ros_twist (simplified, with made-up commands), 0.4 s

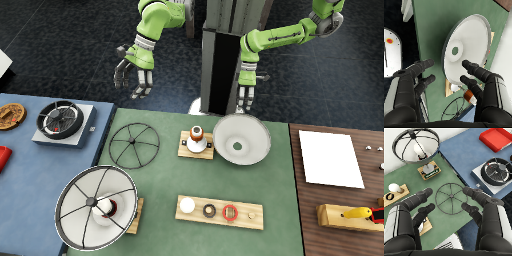R 478 -244 341, 62 -25 -74, -38 -93 0, 57, tips 18 -37 146, 18 36 147, -18 36 147, -18 -36 147. L 280 144 141, 56 12 -82, 80 16 57, 53, tips 18 34 146, 18 -35 147, -18 -34 146, -18 34 146. Base. Camera 845 98 890, -46 -16 -88, -29 96 -2

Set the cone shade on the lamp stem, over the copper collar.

right_twist: {linear: {x: 0.000, y: 0.000, z: 0.000}, angular: {x: 0.00, y: 0.00, z: 0.00}}
right_gripper: {position: 0.058}
right_thumb: {thumb_x: 0.000, thumb_y: 0.000, thumb_z: 0.000}
right_index: {index_x: 0.000, index_y: 0.000, index_z: 0.000}
right_middle: {middle_x: 0.000, middle_y: 0.000, middle_z: 0.000}
right_ring: {ring_x: 0.000, ring_y: 0.000, ring_z: 0.000}
left_twist: {linear: {x: 0.028, y: 0.003, z: -0.075}, angular: {x: 0.00, y: 0.00, z: 0.00}}
left_gripper: {position: 0.037}
left_thumb: {thumb_x: 0.000, thumb_y: -0.008, thumb_z: -0.001}
left_index: {index_x: 0.000, index_y: 0.011, index_z: -0.002}
left_middle: {middle_x: 0.000, middle_y: 0.011, middle_z: -0.002}
left_ring: {ring_x: 0.000, ring_y: -0.011, ring_z: -0.002}
cmd_vel: {linear: {x: 0.000, y: 0.000}, angular: {z: 0.000}}
